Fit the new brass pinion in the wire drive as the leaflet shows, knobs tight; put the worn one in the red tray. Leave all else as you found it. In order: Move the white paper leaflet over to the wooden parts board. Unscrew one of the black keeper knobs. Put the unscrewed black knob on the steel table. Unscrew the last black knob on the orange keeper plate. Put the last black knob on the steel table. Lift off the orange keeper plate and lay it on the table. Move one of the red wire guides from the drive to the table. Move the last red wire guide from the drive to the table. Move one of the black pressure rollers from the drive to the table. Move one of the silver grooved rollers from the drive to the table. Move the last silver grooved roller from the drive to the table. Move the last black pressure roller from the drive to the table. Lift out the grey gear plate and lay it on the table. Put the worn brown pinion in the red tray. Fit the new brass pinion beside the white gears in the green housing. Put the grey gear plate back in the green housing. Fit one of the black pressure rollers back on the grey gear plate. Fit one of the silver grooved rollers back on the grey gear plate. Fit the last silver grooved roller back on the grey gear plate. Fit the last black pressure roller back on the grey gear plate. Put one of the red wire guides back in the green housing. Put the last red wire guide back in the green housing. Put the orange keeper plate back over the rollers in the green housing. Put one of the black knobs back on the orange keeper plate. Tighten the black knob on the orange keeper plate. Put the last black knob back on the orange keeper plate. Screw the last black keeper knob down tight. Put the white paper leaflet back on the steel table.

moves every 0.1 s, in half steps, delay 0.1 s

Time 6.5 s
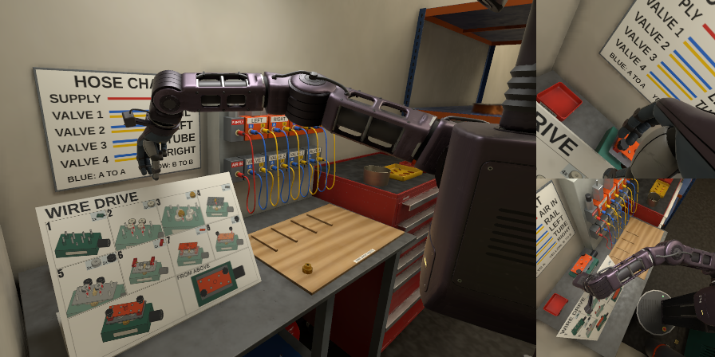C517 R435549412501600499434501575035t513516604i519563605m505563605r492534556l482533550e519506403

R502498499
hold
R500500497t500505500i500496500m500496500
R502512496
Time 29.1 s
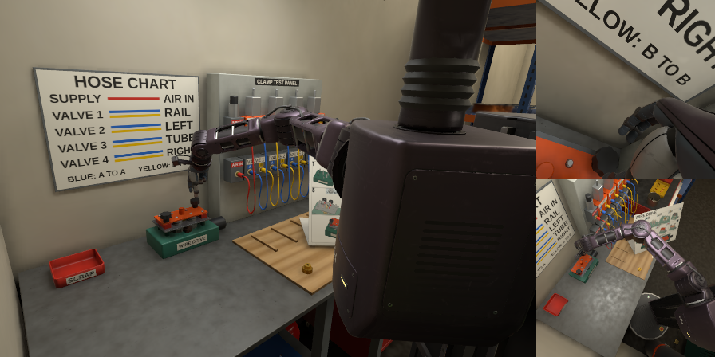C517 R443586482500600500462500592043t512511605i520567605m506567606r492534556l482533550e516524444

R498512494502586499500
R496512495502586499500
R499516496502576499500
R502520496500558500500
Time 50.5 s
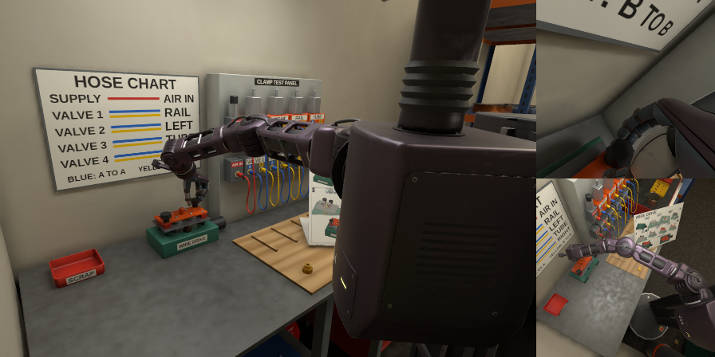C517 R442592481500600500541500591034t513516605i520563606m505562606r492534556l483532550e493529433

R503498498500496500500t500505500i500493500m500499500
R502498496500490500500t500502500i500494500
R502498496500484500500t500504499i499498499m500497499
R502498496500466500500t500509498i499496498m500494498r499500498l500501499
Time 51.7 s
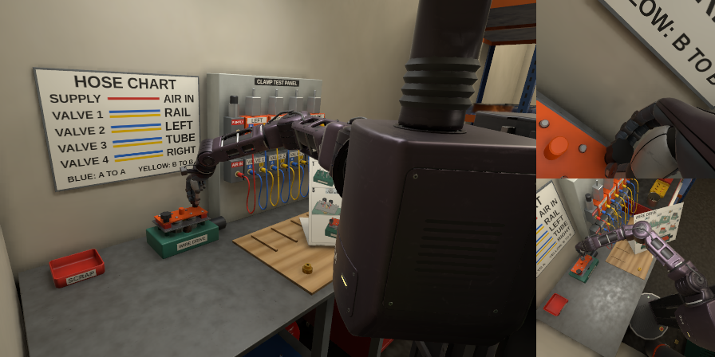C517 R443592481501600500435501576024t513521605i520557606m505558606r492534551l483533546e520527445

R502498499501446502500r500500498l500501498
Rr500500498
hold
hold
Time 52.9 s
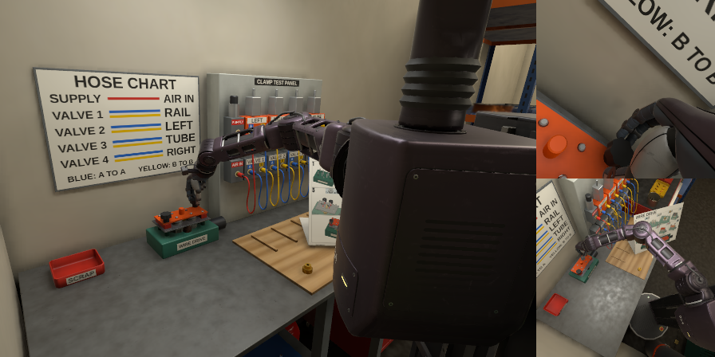C517 R443592481500600499450501587034t513515605i520562605m506563605r492533549l482534544e518527445

R500500497502622499500r500500503
R499498498502614499500i500499500l500500501
R501500494502576499500r500500502l500500501
Rl500500501
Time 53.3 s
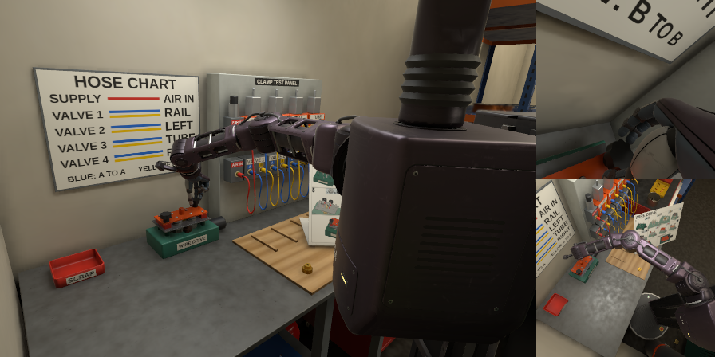C517 R443592482499600500528500596038t513514605i520565605m506565605r492534553l482533547e498529436

R504498495r500500502l500500501
Rl500500501
Rr500500501l500500502
Rt500505500i500495500m500495500
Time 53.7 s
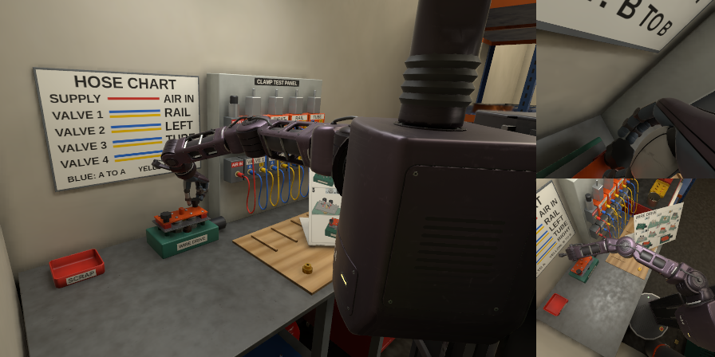C517 R443592481500600500541500591038t513514605i520564605m506565605r492534555l482533549e494530433

hold
R502498499500498500500t500505500i500495500m500495500
R503498498500496500500t500504500i500495500m500495500
R503498498500492500500t500504500i500495500m500494500
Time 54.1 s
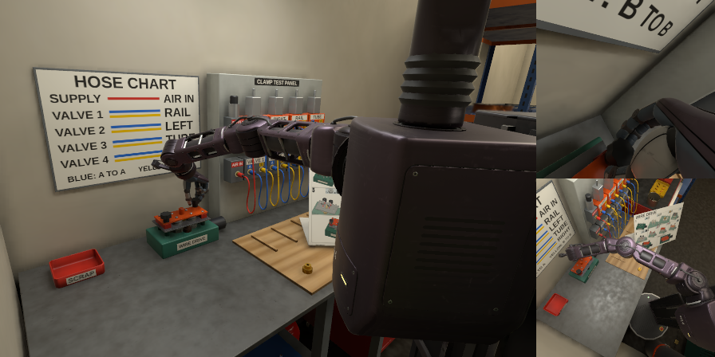C517 R442592481500600500541500591029t513519605i520560605m506560605r492534555l482533550e494530433

R502498496500486500500t500499500i500497500m500499500
R502498496500472500500t500505499m500498499l501500499e529484519
R500498497500450500500t500511498i499496499m500496498r500500498l501500498
R503498498498426501500t500515496i499494498m500493497
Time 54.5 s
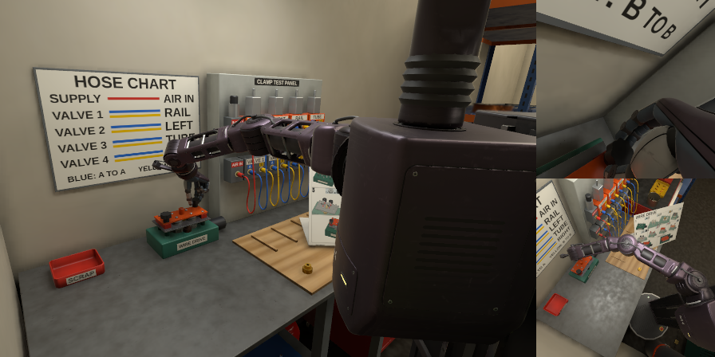C517 R442592481500600500531499595027t513519605i520558606m506559606r492534555l482533550e497528435

R503498498498406501500t500511497i499495498m500494498r500500497l501500498
R503498498498392501500t500509498i499496499m500495499l500500498
R500498497500386500500t499510498i499495499r500500498
R500496497501392502500t499512497m500494498r500500498l500500498
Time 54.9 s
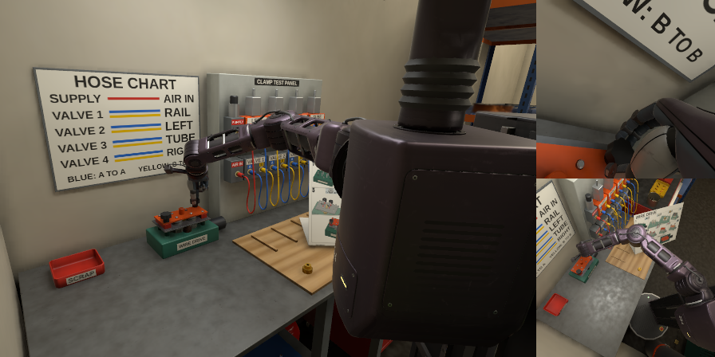C517 R443592481500600500472501596025t514520604i520558605m506558605r492534553l483533548e512527443

R500498497500404500500i499494499r500500498
R502498499498414501500r500500498l501501498
R500496500500440503500r500500498
R500496500501470502500r500500498l500500498
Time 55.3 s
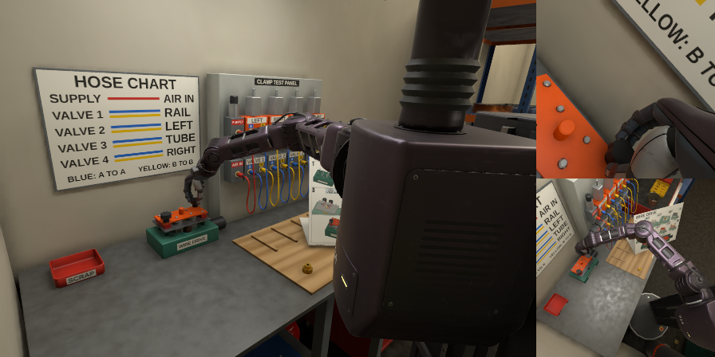C517 R443592481501600500422501563025t513521604i520558605m505558605r492533551l482533546e522528446

hold
hold
Rr499501499l500501499
R502498499501502502500t499509498i500497499m500497499r500501499
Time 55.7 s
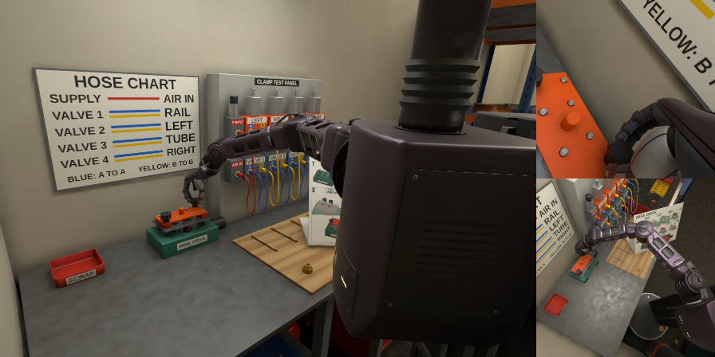C517 R443592481500600500411500546025t514520604i520557605m506558605r492533549l482533544e522528446

R502498499501508502500t500502500i500499500m500499500r500500501l500500501
R502498499500518500500t500498500i500502500m500502500r500499501l500499501
R500498497499540498500t500496500i500504500m500504500e490492500
R502498496499564498500t500495500i499507500m500506500
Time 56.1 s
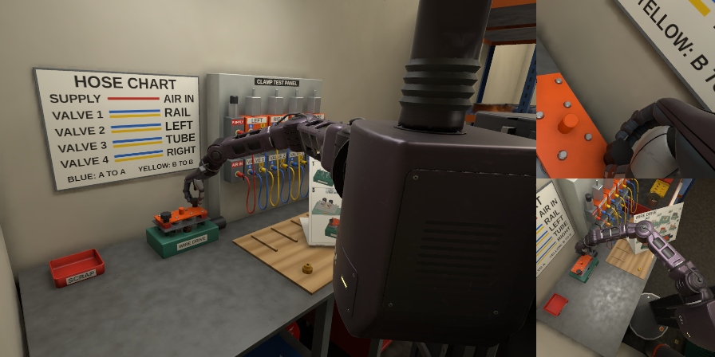C517 R443592481500600500415500553028t513518605i520558606m506559605r492533549l482533544e523528446

R502498496500592500500i500506500r500500503l500500501
R500498497503610500500t499498500i500503500l500501503
R499498498503618500500l500500503
R499498498502620499500r500501504l500500503
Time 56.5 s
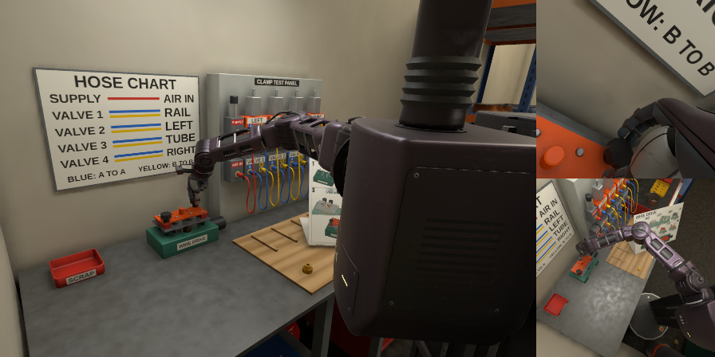C517 R443592481500600500463500593037t513514605i520564606m506564605r492533551l482533546e517527445

R499500498502620499500e383502447
R499500496502606499500
R499496496502566499500l500500501
R502498493499526498500r500500501l501500502
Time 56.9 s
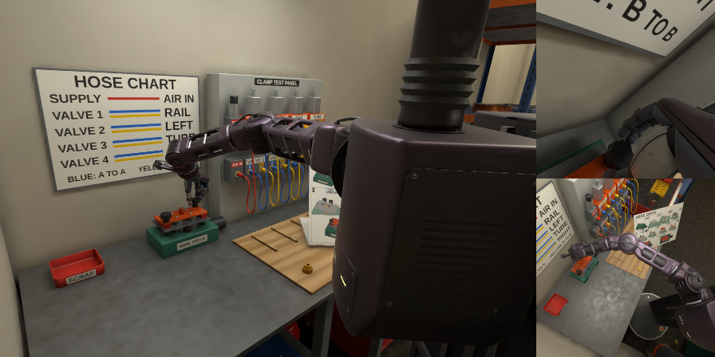C517 R442592481500600500536500593037t513514605i520564606m506564605r492534555l482533548e497528436

hold
hold
Rt500503500i500497500m500497500
R500498497500498500500t500505500i500495500m500495500
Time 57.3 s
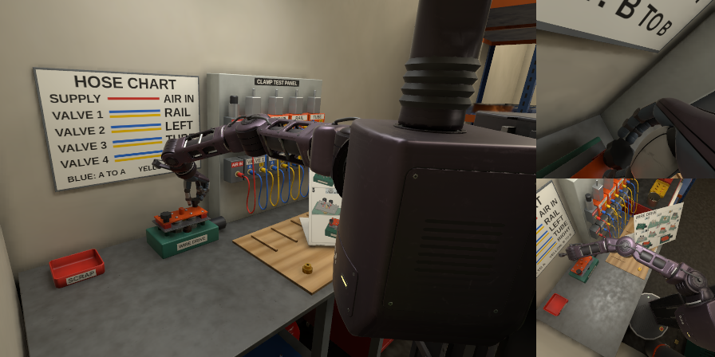C517 R443592481500600500541500591037t513514605i520564606m506564605r492534556l482533550e494529433

R500498497500496500500t500505500i500494500m500495500
R503498498500494500500t500505500i500494500m500495500
R503498498500490500500t500504500i500494500m500494500
R502498496501480502500t500502500i500499500m500499500
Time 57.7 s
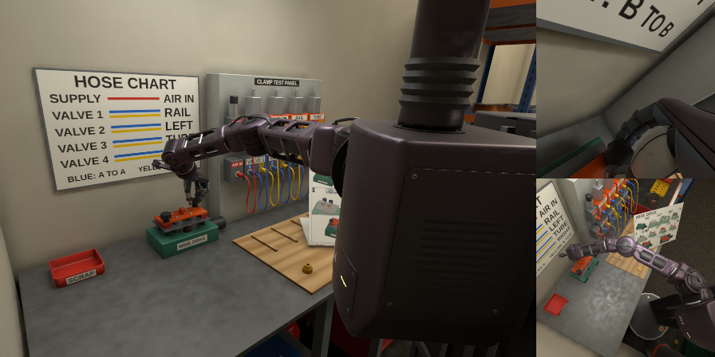C517 R443592481501600500538500592027t513519605i520558606m506559606r492534556l483533550e494529433

R500498497501462502500t500505499i500497499m500498499r500500499
R500498497500440500500t500510497i499495498m500496498r500500498l500500498
R503498498500414500500t500514496i499492498m499493497
R503498498498396501500r500500497
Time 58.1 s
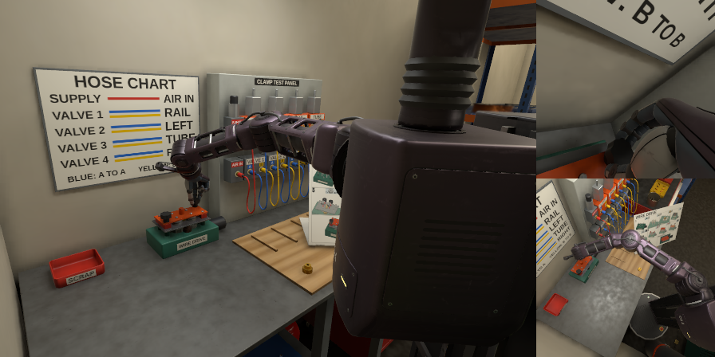C517 R442592481501600500508500600025t513520604i520558605m506559605r492534554l482533549e501527438

R503498498498388501500i499492498m500493498l500500498
R503498498500388500500r500500498
R502498496500398500500r500500498l501500498
R502498496498408501500
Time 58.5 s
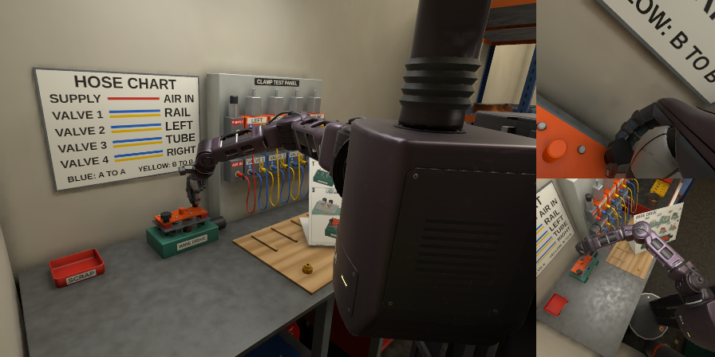C517 R443592481501600500438500579024t513521604i520557605m505558605r492534552l482533547e518527445

R502498499500424503500r500500498l500500498
R502496499501456502500
R502496499501484502500r500500498l500500498
hold
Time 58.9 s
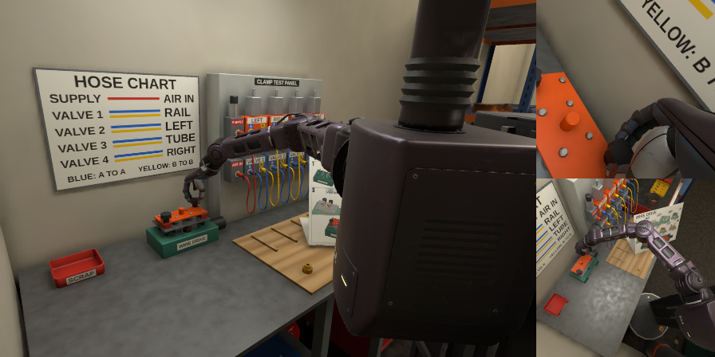C517 R443592481500600500411500546025t513520604i520557605m505558605r492534550l482533545e523528446

hold
R500498497500506500500t500512497i499493498m500494498r500501499
R500498497500514500500t500505499i500497499m500497499
R500498497499536498500t500499500i500501500m500501500r500500501
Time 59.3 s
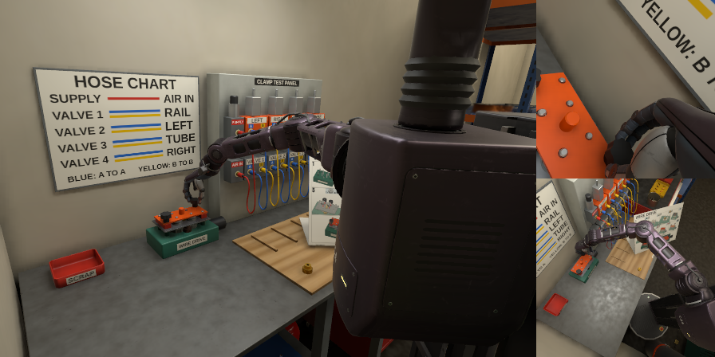C517 R443592481500600500412500548025t513520604i520557605m506558605r492534549l482533544e523528446

R502498496499560498500t500498500i500503500m500503500r500499501
R502498496500586500500t501496500i500505500m500505500
R500498497501606502500t501495500i500506500m500505500r500500502l500500502
R500498500503618500500t500496500i499505500m500504500r500500503l500499503
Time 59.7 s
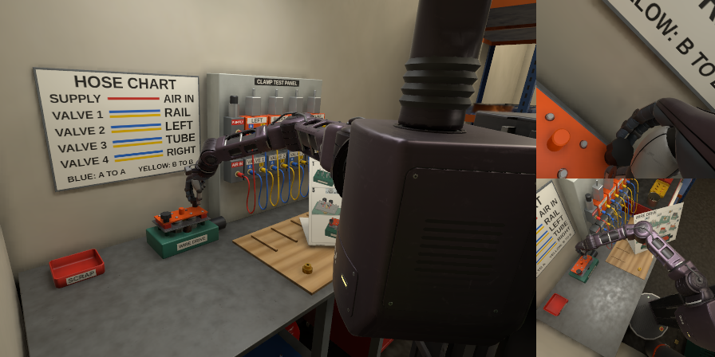C517 R443592481500600499442501581032t513517604i520561605m506562605r492533549l482533544e521528445

R499498498502622499500t500498500i500503500m500502500e407500465
R499498498502622499500l500500503
R499498496502614499500i500499500r499500502e386508438
R501500494500574500500i500499500l500500503
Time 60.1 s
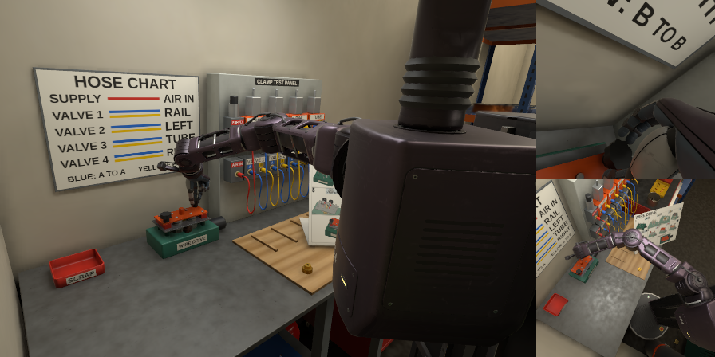C517 R443592482500600500519500598038t513514604i520565605m506565605r492533552l482532547e504528440

R501496494500532500500l500500502
Rr500500502
hold
hold
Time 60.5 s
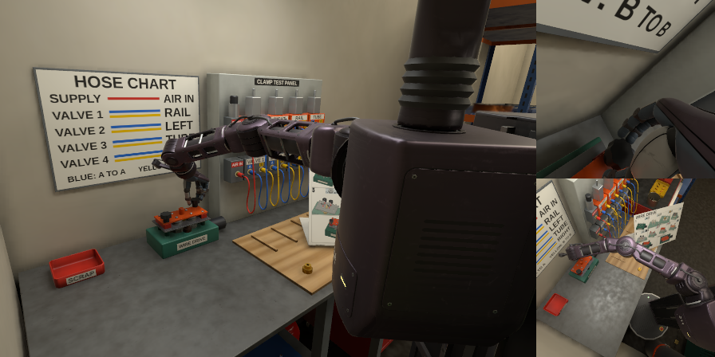C517 R443592481500600500541500591037t513514604i520564605m506565605r492533554l482533550e494529434

R500500497t500505500i500495500m500495500
hold
R500498497500496500500i500495500m500495500
R503498498500494500500t500504500i500495500m500495500
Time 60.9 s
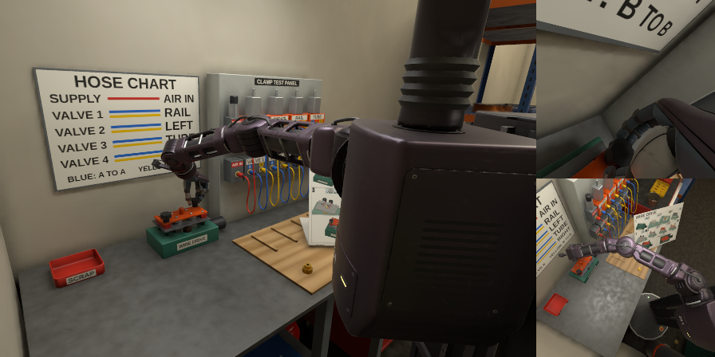C517 R442592481500600500541500591030t513518604i520560605m506561605r492533555l482533550e494530433

R503498498500488500500i500495500m500494500
R502498496500480500500t500499500i500499500m500499500
R502498496500462500500t500505499i499498499m500498499
R500498497500440500500t500511498i499496499m499496498r500500498l500500498
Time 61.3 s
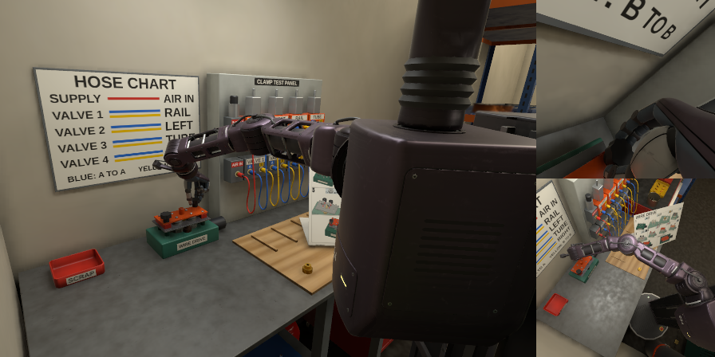C517 R443592481500600500531500595027t513518605i520558606m506558606r492533555l482533550e497529435

R500498497500414500500t500509498l501500498e577486540
R500498497498396501500t499509498i500494499m500495498r500500497
R503498498498388501500t500509498l501501498
R503498498500388503500t500511497i499493498m500494498r500500498
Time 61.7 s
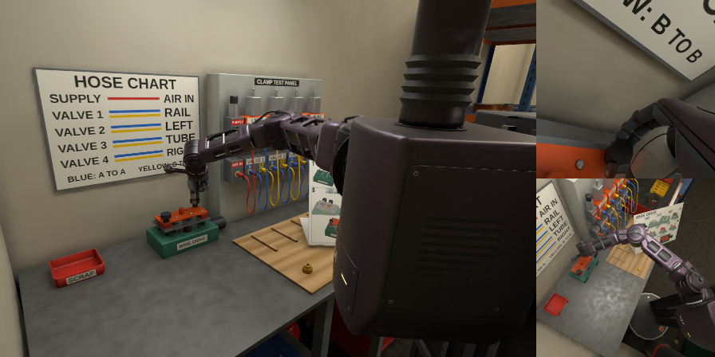C517 R443592481501600500472501596025t513520604i520558605m505558605r492533553l483533548e510527442

R502498496501396502500t500512497r500500498l500500498
R500498497500408500500i499493498m500493498r500500498l500500498
R502496499500426500500r500500498
R502496499500456503500r500500498l500500498
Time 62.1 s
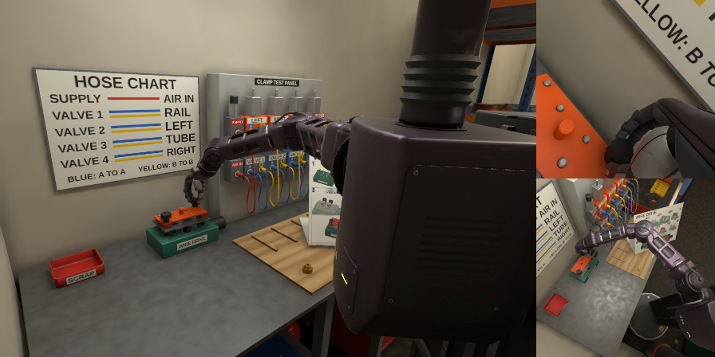C517 R443592481501600500418501557024t513521604i520558605m505558605r492533551l482533546e522528446

R500496497500482503500r500501498
R500496497t499508498i499495499m500496498l500501498
hold
Rt499508499m500496499r500501499
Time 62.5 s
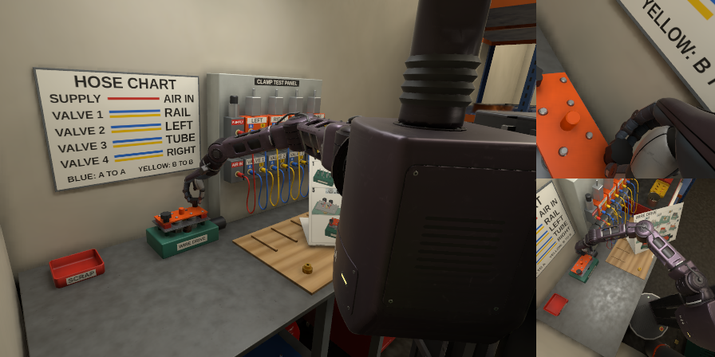C517 R443592481500600500411500545025t513520604i520557605m505558605r492534548l482534543e523528446

R500498497500504500500t500504500i500498500m500498500
R500496497500510500500t501500500i500501500m500501500r500499500l500499501
R502498496500530500500t500498500i500503500m500503500r500499501
R502500496500552500500t500496500i500505500m500505500
R500500497500578500500
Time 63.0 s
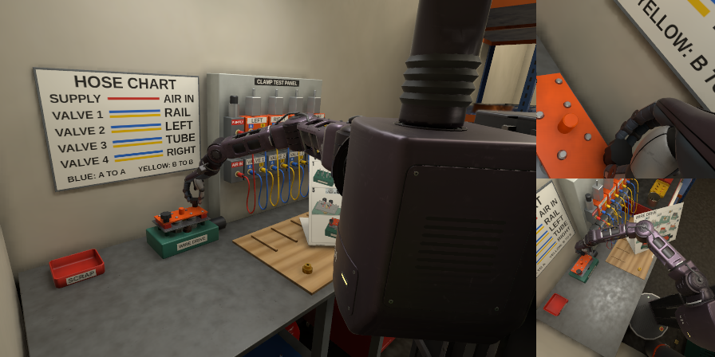C517 R443592481500600500415500553028t513519605i520559605m505559605r492534548l482533544e523528446

R500498497502602499500i500503500m500504500
R499498498502616499500i500502500r500500503l501499502e426490480
R499498498502620499500l501500504
R499496498502620499500t499499500r500499503
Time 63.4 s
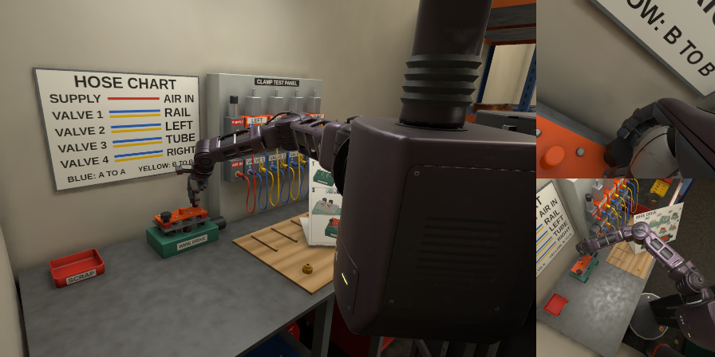C517 R443592481500600499463501593035t513515605i520563605m505564605r492534549l482533544e515527444

R500498497502618499500r500500502l500500503e386512440
R501500494502588499500r500500502
R501496494502544499500r500500502
Rl500500501
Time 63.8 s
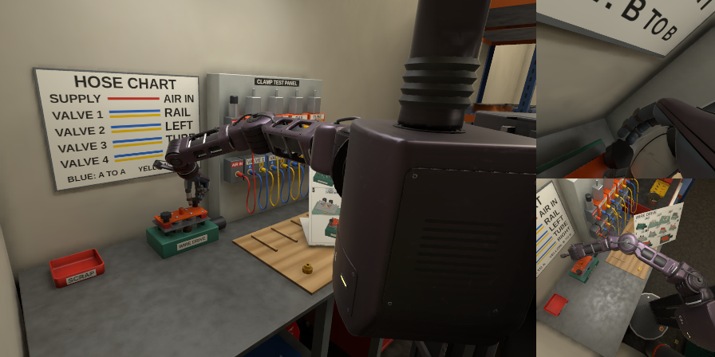C517 R442592481500600500536500593037t513515605i520564605m505564605r492533553l482533548e495528434

Rr500500502l500500501
hold
Rt500506500i500495500m500495500l500500501
R500498497500498500500
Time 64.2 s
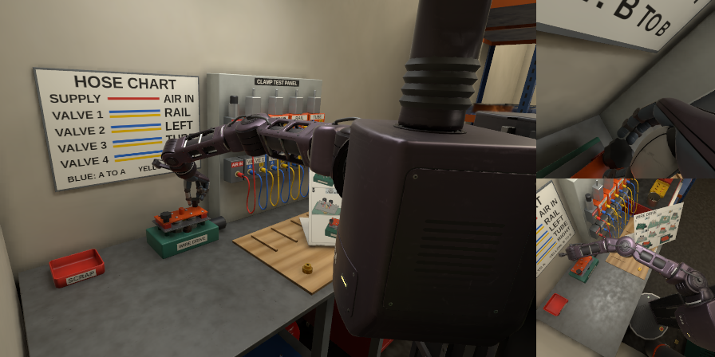C517 R443592481500600500541500591037t513515605i520564605m505564605r492533555l482533550e494529433

R500498497i500495500m500495500
R502498499500496500500t500505500i500494500m500495500
R500498497500494500500t500500499i500494500m500495500
R502498496500488500500t500503499i500498499m500499499
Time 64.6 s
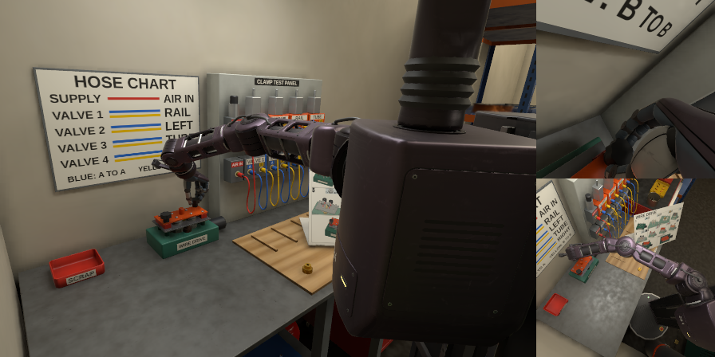C517 R443592481501600500540500592027t513519605i520559606m505559606r492533555l482533550e494529433

R502498496498476501500t501509498i499497499m500497499r500501499l500500499
R502498496498456501500t501514497i499495498m500495498r500500497l501500498
R502498496501434502500t501515497i499493499m500494498
R502498499501412502500i499492498m500493497l501500498
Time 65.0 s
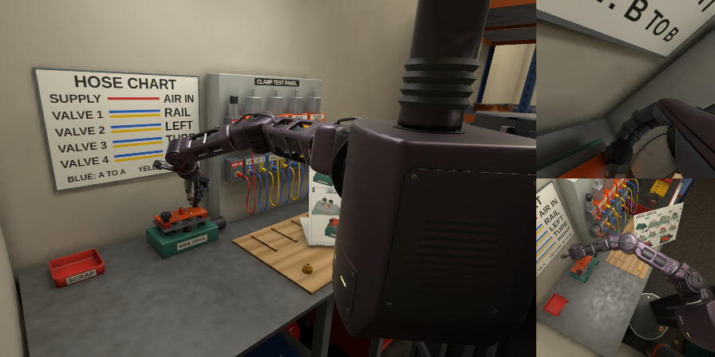C517 R443592481501600500525500597025t513520604i520558605m505559605r492534554l482533549e499527437

R502498499500394500500r500500498l501500498
R502498499498388501500m500493498r500500498
R502498496498388501500t500514496i499493498m500494498r500500498l500500498
R502498496500400500500
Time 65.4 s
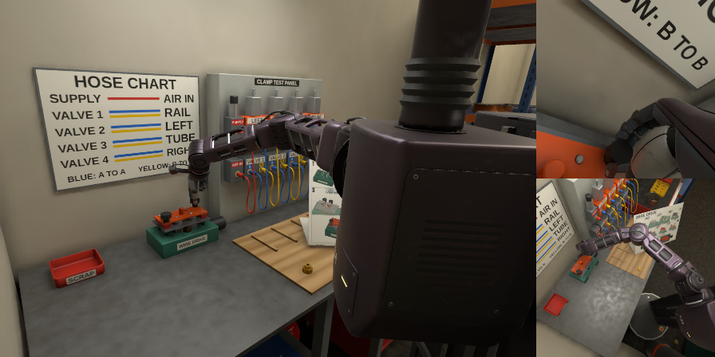C517 R443592481501600500459500591024t513521605i520557605m505558605r492533552l483533547e515527444

R500498497500410500500r499500498l500500498
R502498499501430502500
R500498500500462503500
Rr500501498l500501499
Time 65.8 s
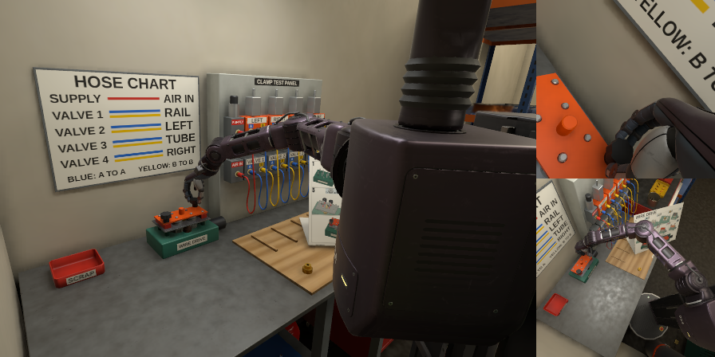C517 R443592481501600500414501551024t513521604i520558605m505558605r492533550l483533545e523528446

R500498497500498500500
Re496494501
hold
Rr500501499l500501499
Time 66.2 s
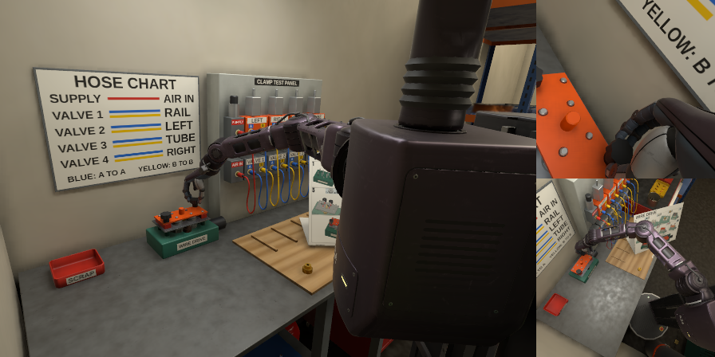C517 R443592481500600500411500546024t513521604i520557605m505558605r492534548l482534544e523528446

hold
Rt500511498i499495499m500495499
R500498497500506500500t500504499i500498499m500498499
R500498497500514500500t500499500i500501500m500501500r500499501l500499501
R500498497500534500500t500497500i500503500m500503500
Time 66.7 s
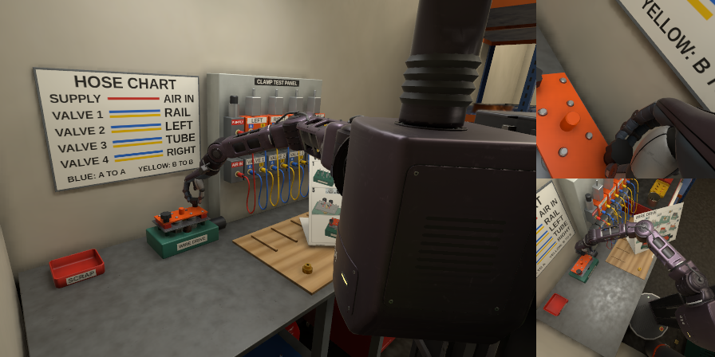C517 R443592481500600500412500547025t513520604i520558605m505558605r492535547l482535543e522527446

R502498496500556500500t500496500i500505500m500505500
R500500497500584500500t500495500i500506500m500505500r500500502l500500502
R500498497500606500500i500504500r500501504l500500503
R499498498502616499500t500498500r500500504
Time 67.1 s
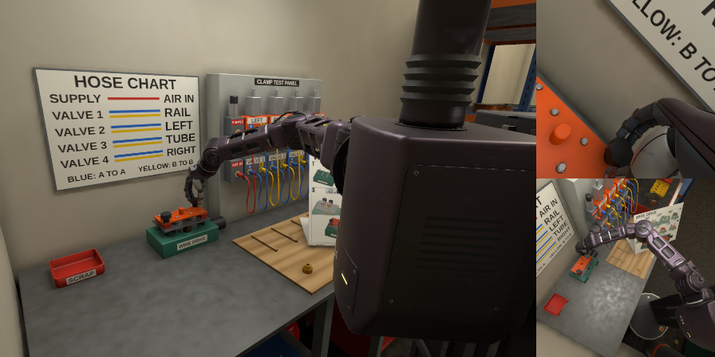C517 R443592481500600499433501574034t513516604i520562605m505563605r492534548l482534544e520527445

R499498498502620499500l501498503
R499500498502620499500r500500502l501499503e390500452
R500498497502616499500r500500502
R499494496502580499500
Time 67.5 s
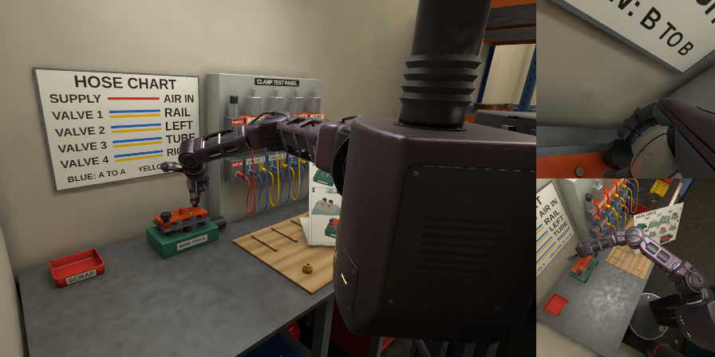C517 R443592481500600499507501600037t513514604i520564605m505564605r492534552l482532548e504527440

R502498493502536499500r500500502l500500501
hold
hold
hold
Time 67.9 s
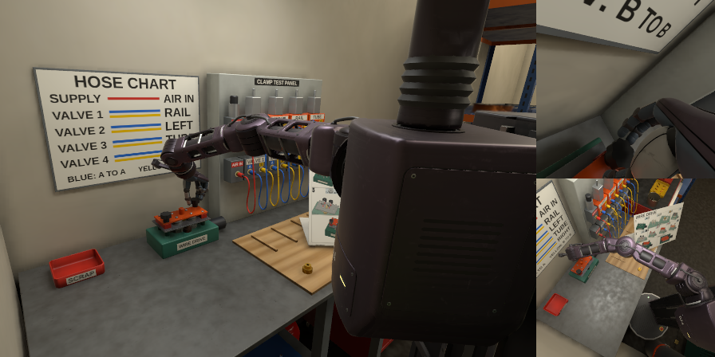C517 R442592481500600500541500591038t513514604i520564605m505564605r492534555l482532550e494529433

Rt500505500i500495500m500495500
R500498497500498500500
R502498496500496500500t500505500m500495500
R503498498500494500500t500504500i500495500m500495500
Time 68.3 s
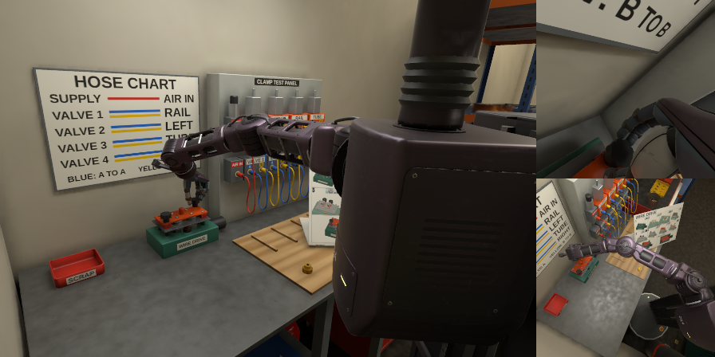C517 R442592481500600500541500591031t513517604i520561605m505561605r492534555l482532550e494529433

R503498498500490500500t500504500i500495500m500495500
R502498499500480500500t500501500i499500500m500499500
R500498497500460500500t500506499i499499500m500498499
R502498496498440501500t500512497i499497499m500496498r500500498l500500498
